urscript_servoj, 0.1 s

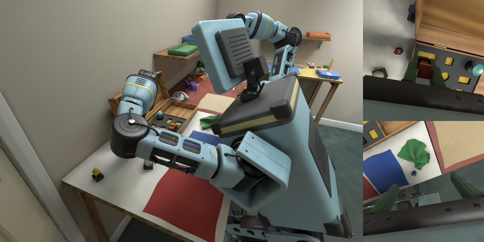R joints 34 138 44 108 148 -100 46, 347 -257 1110, 0 0 -100, 0 -100 0, 110. L joints 145 31 -91 94 92 -93 73, 590 149 918, 25 4 -97, 18 -98 0, 23. Torso joints 244. Base. Camera 60 650 1374, 44 -71 -55, -84 -54 3
servoj([0.5900, 2.4081, 0.7743, 1.8912, 2.5900, -1.7457, 0.7959]) # right
rq_move(0) # right
servoj([2.5320, 0.5461, -1.5923, 1.6408, 1.6100, -1.6178, 1.2713]) # left
rq_move(201) # left
set_torso([0.244])
set_base([0.000, 0.000, 0.0000])

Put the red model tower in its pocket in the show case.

servoj([0.5893, 2.4069, 0.7735, 1.8935, 2.5893, -1.7438, 0.7963]) # right
servoj([2.5208, 0.4214, -1.5897, 1.5571, 1.6022, -1.6126, 1.3115]) # left
rq_move(215) # left
